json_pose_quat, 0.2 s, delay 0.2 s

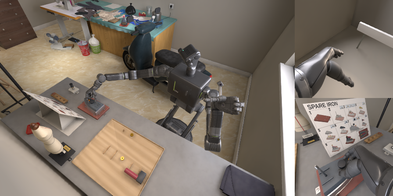R 596 -567 103, 38 50 -77, 79 -61 -1, 25, tips 15 19 124, 15 75 126, 7 43 74, -10 40 66, -21 40 58. L 412 309 663, 84 -32 44, 0 -81 -59, 96, tips 15 12 123, 21 -106 124, 4 -106 125, -13 -107 122, -28 -104 102. Base. Camera 896 348 1088, -51 -44 -74, -68 73 3
{"right": {"position": [0.596, -0.567, 0.103], "rotation": [0.150, -0.846, -0.414, -0.300], "gripper": 0.025, "thumb": [0.015, 0.019, 0.124], "index": [0.015, 0.075, 0.126], "middle": [0.007, 0.043, 0.074], "ring": [-0.010, 0.040, 0.066], "little": [-0.021, 0.040, 0.058]}, "left": {"position": [0.412, 0.309, 0.663], "rotation": [0.146, -0.454, 0.271, -0.836], "gripper": 0.096, "thumb": [0.015, 0.012, 0.123], "index": [0.021, -0.106, 0.124], "middle": [0.004, -0.106, 0.125], "ring": [-0.013, -0.107, 0.122], "little": [-0.028, -0.104, 0.102]}, "base": [0.000, 0.000, 0.000]}

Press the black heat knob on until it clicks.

{"right": {"position": [0.597, -0.568, 0.136], "rotation": [0.153, -0.846, -0.413, -0.301], "index": [0.014, 0.075, 0.125], "little": [-0.021, 0.039, 0.060]}, "left": {"position": [0.412, 0.308, 0.663]}}
